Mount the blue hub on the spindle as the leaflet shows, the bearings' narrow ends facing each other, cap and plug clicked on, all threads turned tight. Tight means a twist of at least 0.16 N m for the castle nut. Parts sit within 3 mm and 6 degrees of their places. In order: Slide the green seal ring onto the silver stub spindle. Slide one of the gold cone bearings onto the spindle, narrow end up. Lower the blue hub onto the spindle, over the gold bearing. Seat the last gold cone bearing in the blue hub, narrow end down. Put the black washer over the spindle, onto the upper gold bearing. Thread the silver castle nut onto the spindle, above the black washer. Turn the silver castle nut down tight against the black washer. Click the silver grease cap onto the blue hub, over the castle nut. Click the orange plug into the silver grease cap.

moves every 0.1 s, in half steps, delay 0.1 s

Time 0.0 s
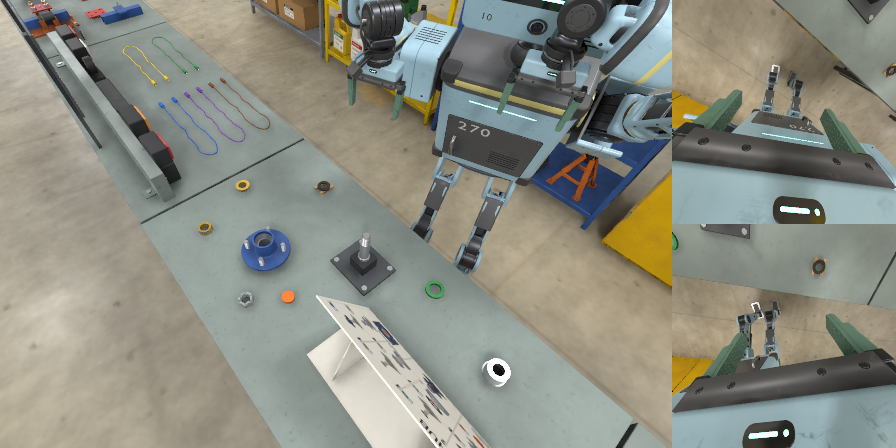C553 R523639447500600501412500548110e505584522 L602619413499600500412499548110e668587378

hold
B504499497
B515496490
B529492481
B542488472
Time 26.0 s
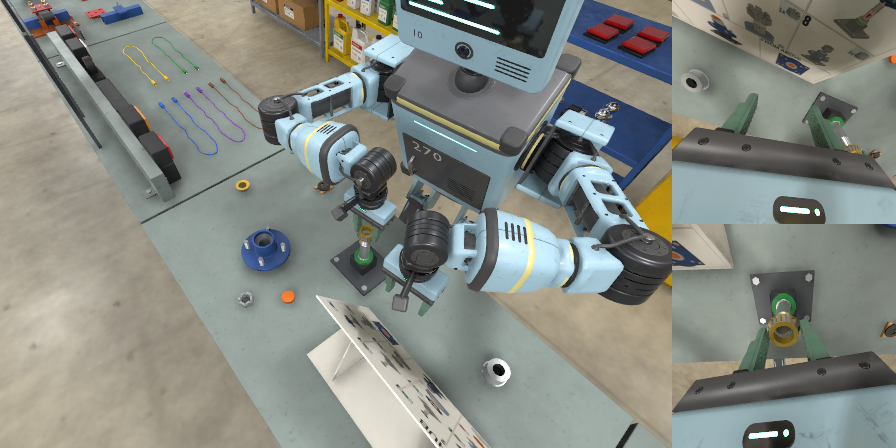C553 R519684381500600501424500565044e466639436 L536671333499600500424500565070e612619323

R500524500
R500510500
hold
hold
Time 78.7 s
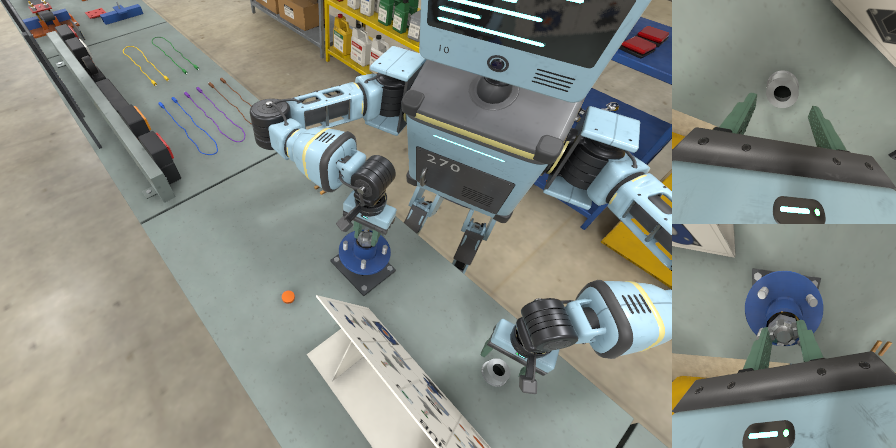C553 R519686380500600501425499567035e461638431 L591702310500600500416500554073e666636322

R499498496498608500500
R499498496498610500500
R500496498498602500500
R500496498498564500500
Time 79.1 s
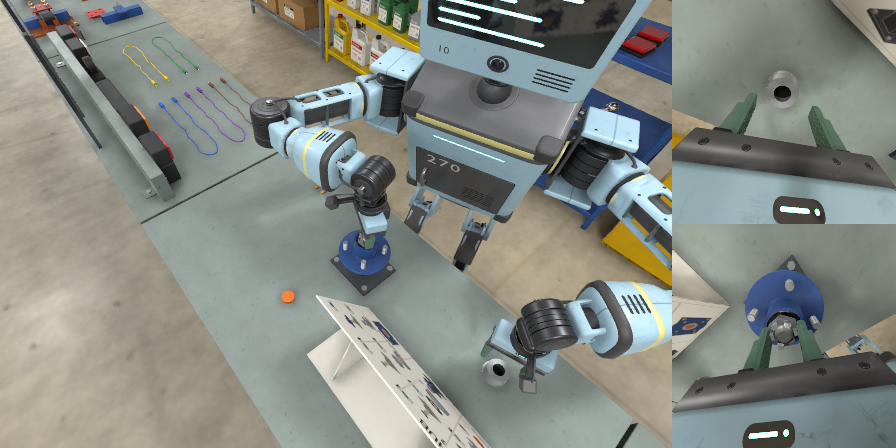C553 R519687380501600501496499600035e461636431 L591702310500600500416500554073e666636321

R500496498498524500500
hold
hold
hold
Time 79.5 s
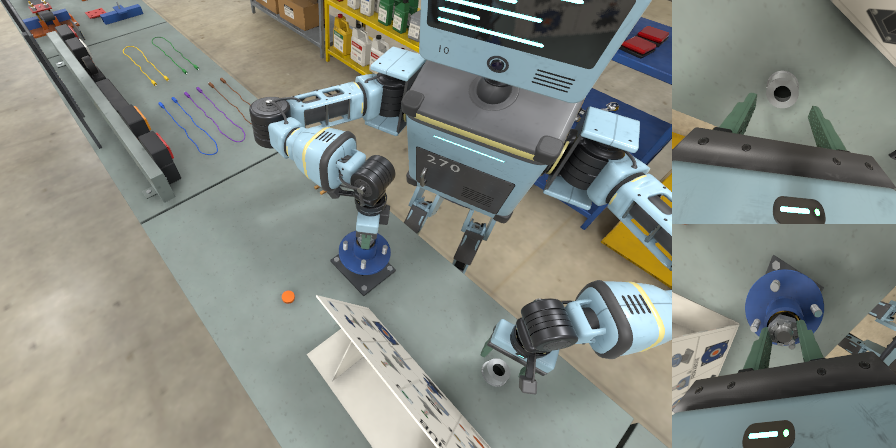C553 R519687380501600501515499599035e461636431 L591702310500600500416500554073e666636321

hold
R500496498498500500517
hold
hold
hold
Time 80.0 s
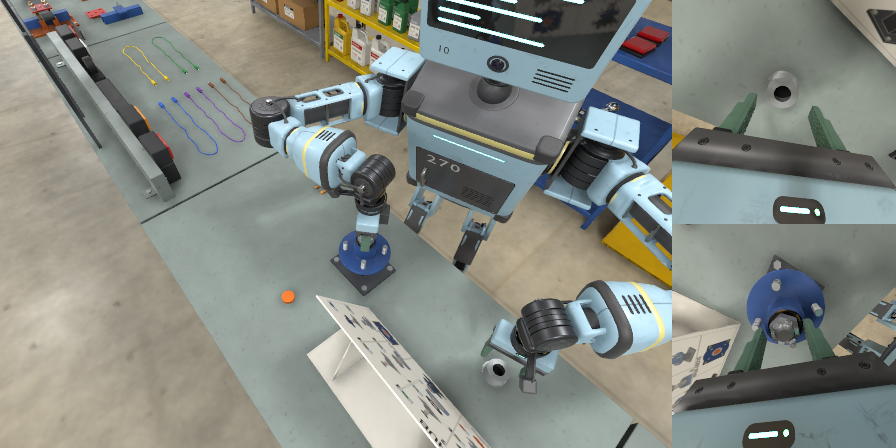C553 R519686380500600500515500599052e461636431 L591702310500600500416500554073e666636321

R500502502500476502500
R500502500500432502500e502498498
R500500500500402500500
R500500500500392500500
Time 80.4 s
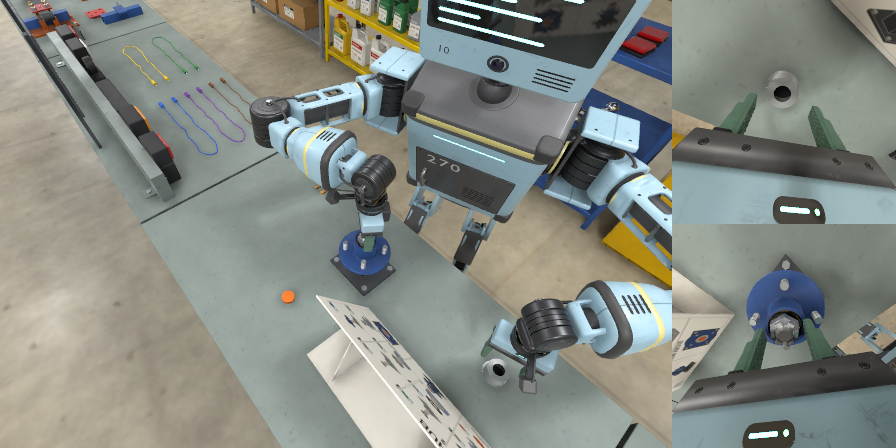C553 R519686380500600500473500596052e461636431 L591702310500600500416500554073e666636322

R500502500500392500500
R500500500500390500500e500502500
R500500500500392502500
R500500500498394502500
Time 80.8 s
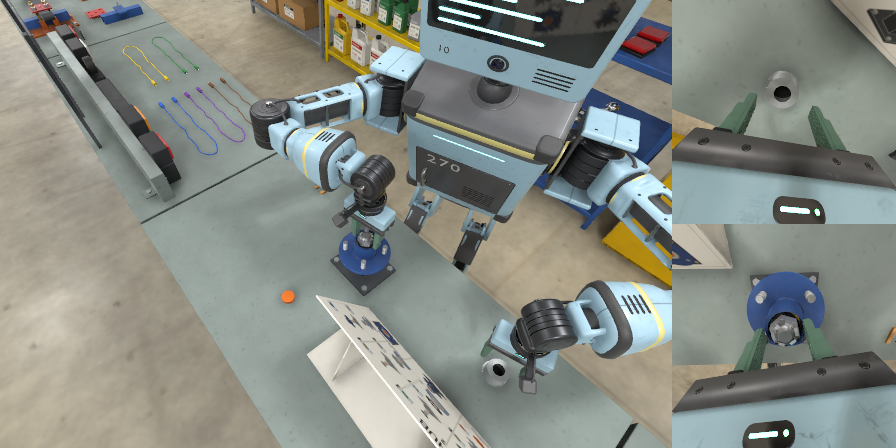C553 R519686380500600500412500547052e461637431 L591702310500600500416500554073e666636322

R500500500500392500500
R498498500500392500500e500500500
R500500500500392502500
R500500500498392502500
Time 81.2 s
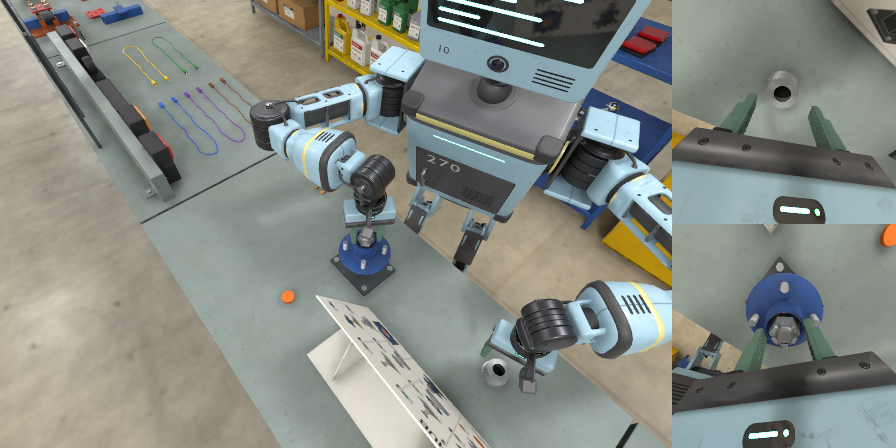C553 R519686380500600500408500460052e461638431 L591702310500600500416500554073e666636321

R500500500500390500500
R500502500500392500500e500502500
R500500500500392500500
R500498500500392502500
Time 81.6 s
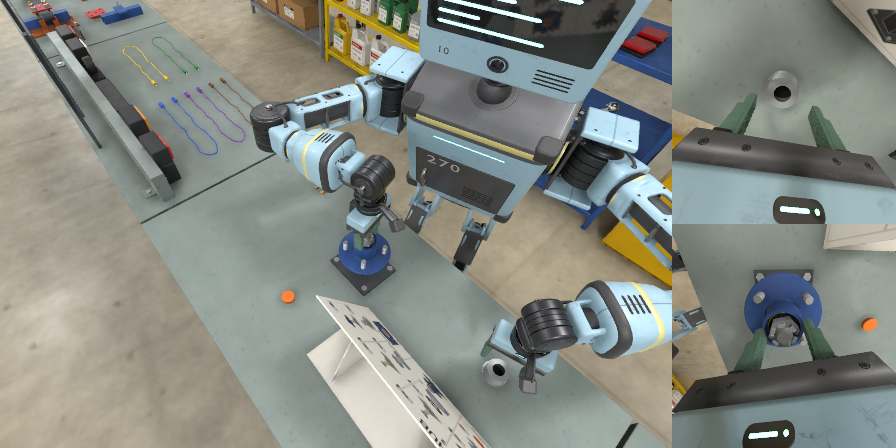C553 R519686380500600500456500410052e461639431 L591702310500600500416500554073e666636321

R500500500500392502500
R500502500498392500500e500500502
R500500500498392500500
R500498500500390502500
